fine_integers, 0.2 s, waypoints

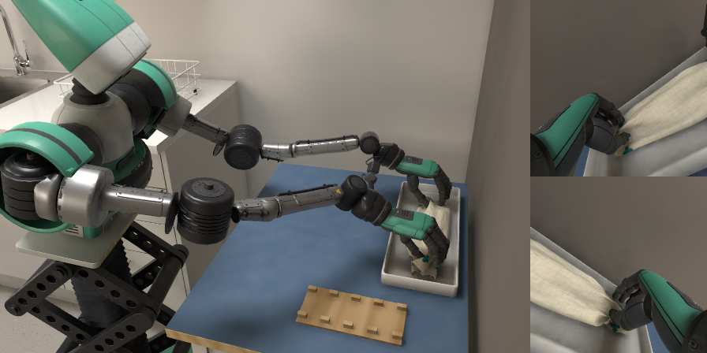R 758 25 34, 39 -6 -92, 91 -16 39, 19, tips 15 30 124, 22 63 126, 4 64 126, -13 64 123, -29 68 110. L 793 250 31, 38 -6 -92, -91 16 -38, 20, tips 15 -30 124, 21 -63 127, 4 -66 127, -13 -66 123, -29 -67 110. Base. Camera 605 -842 705, -19 85 -49, 98 19 -6
75817,2459,3353,21542,18077,3745,1917,1511,2970,12444,2194,6347,12607,406,6426,12567,-1330,6412,12252,-2865,6806,11006,79257,24952,3070,-18370,21826,-4299,1973,1533,-2967,12420,2086,-6306,12661,387,-6575,12676,-1328,-6639,12317,-2868,-6722,10988,0,0,0

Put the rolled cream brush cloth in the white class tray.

75841,2503,4190,21543,18073,3755,3271,1509,2236,12484,2133,7079,12556,398,7005,12541,-1212,6994,12138,-2767,7204,10941,79314,24964,3916,-18368,21825,-4299,3337,1541,-2295,12415,2082,-7195,12562,385,-7007,12595,-1288,-6985,12192,-2769,-7217,10937,0,0,1
